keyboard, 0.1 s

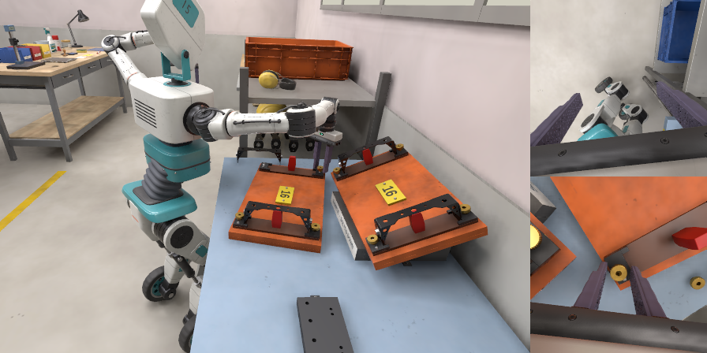R 253 580 1177, 0 100 0, -67 0 74, 39. L -390 388 1587, 0 100 0, 98 0 21, 128. Base. Camera 1497, 2 47 88, 100 -4 0

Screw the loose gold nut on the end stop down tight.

R> x39
